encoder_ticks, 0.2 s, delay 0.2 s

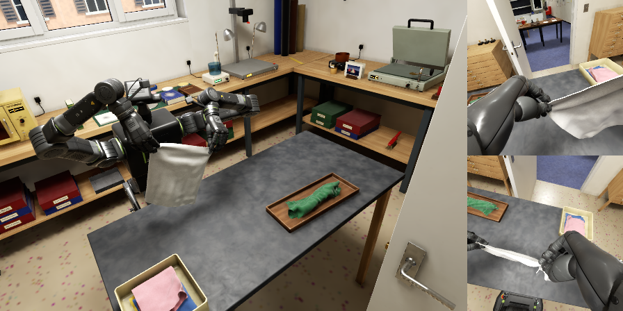R joints 148 33 -92 81 120 -95 76, 450 -96 359, -26 43 -86, 92 -17 -36, 0, tips 11 48 121, 19 52 125, 3 57 127, -13 47 122, -27 49 110. L joints 120 49 -67 119 81 -82 88, 470 101 260, 15 -47 -87, -99 -10 -11, 0, tips 17 -48 124, 24 -56 127, 3 -43 123, -12 -47 122, -28 -49 109. Torso joints 180. Base. Camera 1292 -344 823, -70 47 -54, 59 80 -8
3736,2429,1002,2973,3417,963,2913,0,11,48,121,19,52,125,3,57,127,-13,47,122,-27,49,110,3408,2604,1283,3401,2973,1111,3046,0,17,-48,124,24,-56,127,3,-43,123,-12,-47,122,-28,-49,109,180,0,0,2048

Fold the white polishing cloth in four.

3761,2457,1010,3098,3326,1005,2854,0,19,72,107,20,35,117,5,43,120,-13,47,122,-27,49,110,3480,2571,1284,3378,3020,1006,2983,0,20,-83,105,19,-32,116,5,-38,120,-12,-47,122,-28,-49,109,180,0,0,2048
